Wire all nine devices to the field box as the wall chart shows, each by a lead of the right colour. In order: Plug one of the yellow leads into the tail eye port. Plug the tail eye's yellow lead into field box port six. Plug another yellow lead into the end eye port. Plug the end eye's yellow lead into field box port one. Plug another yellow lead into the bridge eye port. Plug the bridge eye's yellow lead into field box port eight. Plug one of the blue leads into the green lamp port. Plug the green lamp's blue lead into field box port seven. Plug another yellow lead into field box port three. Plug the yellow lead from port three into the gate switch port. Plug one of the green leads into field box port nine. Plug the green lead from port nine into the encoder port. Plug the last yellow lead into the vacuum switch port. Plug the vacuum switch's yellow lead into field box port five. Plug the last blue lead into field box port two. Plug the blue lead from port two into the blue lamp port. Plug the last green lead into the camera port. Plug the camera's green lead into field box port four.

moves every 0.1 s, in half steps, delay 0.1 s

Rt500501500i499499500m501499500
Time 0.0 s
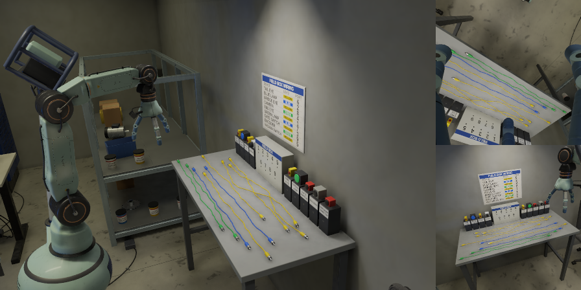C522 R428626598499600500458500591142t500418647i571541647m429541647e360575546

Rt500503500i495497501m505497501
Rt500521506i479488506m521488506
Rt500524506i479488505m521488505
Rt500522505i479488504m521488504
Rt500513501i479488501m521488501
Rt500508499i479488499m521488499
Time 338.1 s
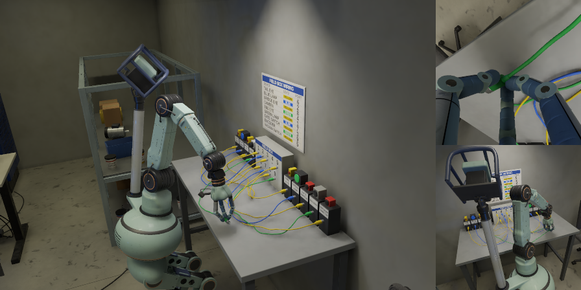C522 R496720595514597480564506576005t500479645i503502644m493502647e437609658

R545458573500466500500
R547460575500466500500t500524487i472483473m535482469
R548460577502464500500t500526485i469481469m537481464
R548460577502464498500t500528483i468481466m538480461
R548460577502464498500t500528484
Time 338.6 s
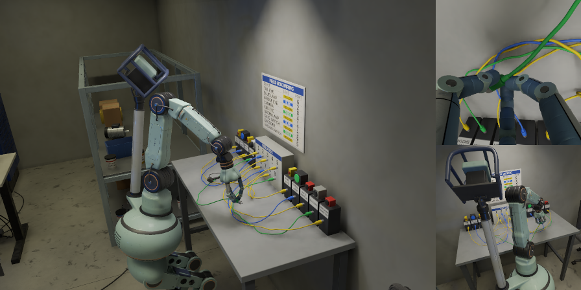C522 R509709615519597485536507593005t500479645i502502644m493502647e430608663

R548460579502464500500
R546462579502464500500
R544468580502464500500
R540476582502464498500
R534486577502464498500
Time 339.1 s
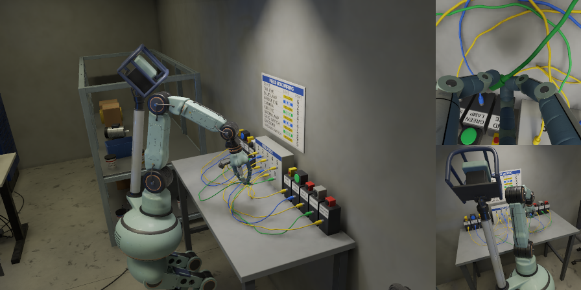C522 R521699637523597492504507600004t500480645i502502644m493502647e428608663

R527494570502466500500t500527484
R523500570502464500500
R519504571502464500500
R517508573502464500500
R516512575502464498500
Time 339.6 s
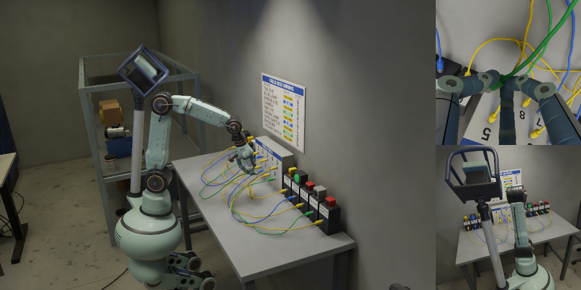C522 R527699657523597501471506595005t500479645i502502644m493502647e431608662

R517512573502466498500
R519512571502466500500
R534516563502474500500
R549520553500482500500
R550518537
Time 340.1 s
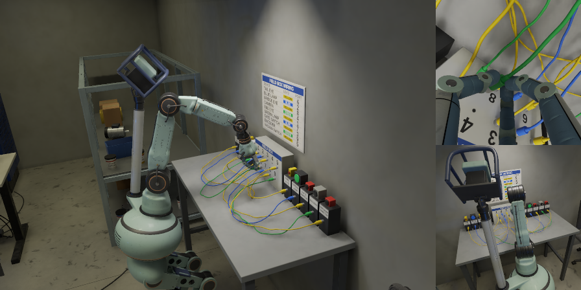C522 R536703675522597507446506584005t500479645i502502644m493502647e441611663

R541514522502498498500
R525506509502500498500t500526485i470482469m537481464
Rt500520490i475485478m532484473
Rt500519491i477486480m530485476
Rm530485475
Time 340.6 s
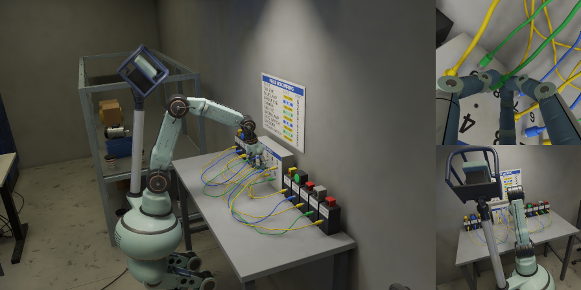C522 R541705678522597508446506584005t500479645i502502645m493502647e447613664

hold
R506492503503494496500
R511484508503490492500
R515484508501490492500
R517488508501494496500
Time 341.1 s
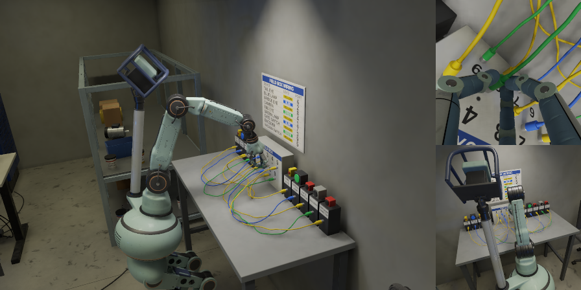C522 R544703679526596510441507581005t500479645i503502645m493502647e446612664

R511496506502496498500
R504500503
hold
hold
R504500503
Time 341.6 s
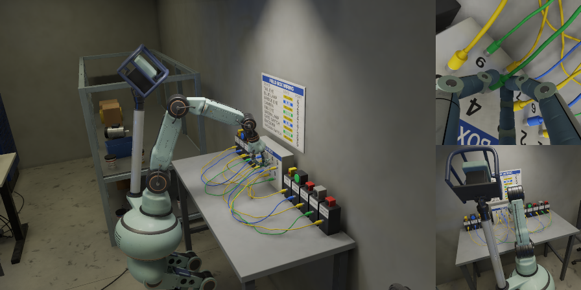C522 R545702680527596512440507580005t500479645i503502645m493502647e447613664

R508500503
R510500503
R510500503
R512500504
R515498506t500521489i475485477m532484473
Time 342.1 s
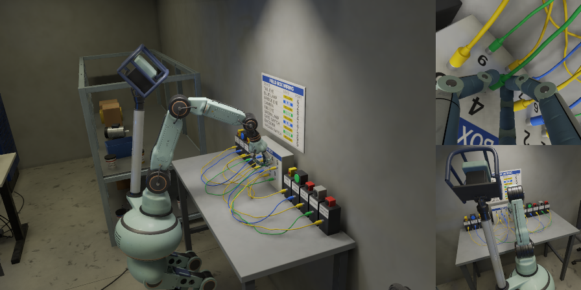C522 R547702681526596512440507580005t500479645i503502645m493502647e449614664

R517500506t500524487i472483473m534482468
R519500507t500527485i469482469m537481464
R517500506t500528483i467481466m537480461
R513500506t500527484m537480462
hold
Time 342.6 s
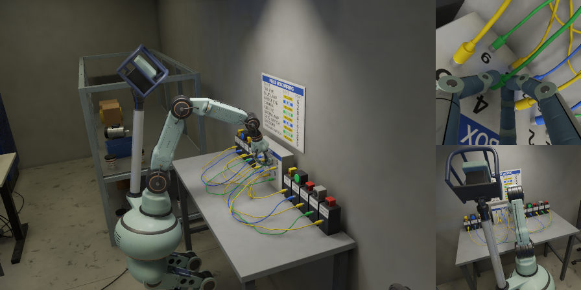C522 R549702681526596512440507580004t500480645i503503645m494502647e451614665

hold
hold
R504500501
R498500500
R498500500
R498500500t500528483m538480461
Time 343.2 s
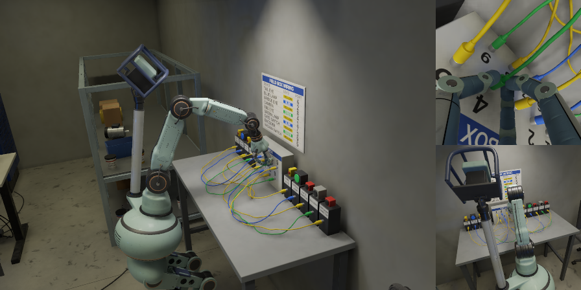C522 R549702681526596512440507580004t500480645i502502644m493502647e450614665

Rt500523487i473484474m534483469
Rt500519490i476486479m530485475
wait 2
Rt500486500i506503502m499503500
Rt500485498
R500500498t500486497m499503499
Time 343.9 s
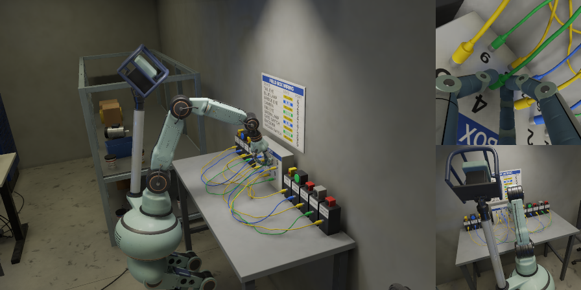C522 R548702682527596512440507580014t500471644i506504646m492503647e450614665

Rt500490500
Rt500499502
Rt500503503
hold
Rt500503501
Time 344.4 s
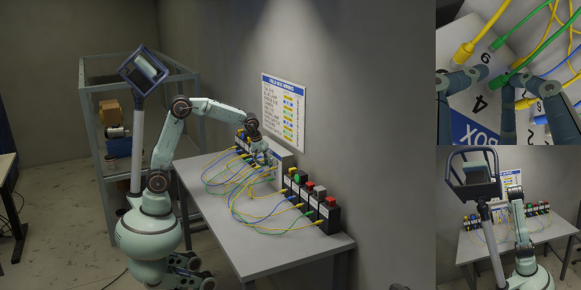C522 R549702681527596512440507580020t500466646i508505647m492505646e450614664

hold
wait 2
R492482497t500499500i521512500m479512500
R483464494t500487500i532518500m469518500
R461458487498502502500t500481501i534519500m466520500
R443460476498504502500
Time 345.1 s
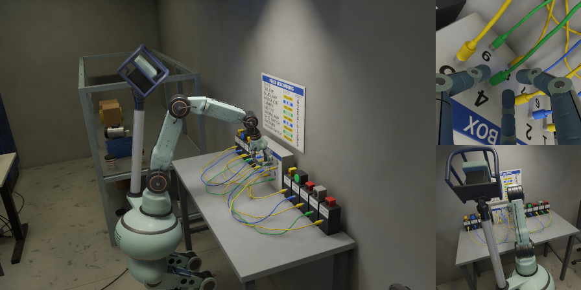C522 R546697680527596512440507580055t500460646i529517647m471516647e445612664

R435458461499504504500
R441456446499506504500
R463452430497508506500
R478452424497508508500
R456468440
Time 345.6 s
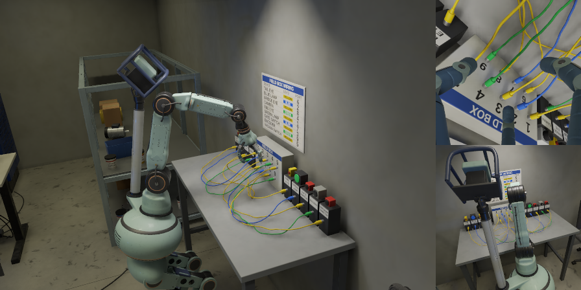C522 R532685666524597509444506583088t500448647i545526647m455526647e431608662

R422488465
R404496479
R425498486
R467500494
hold
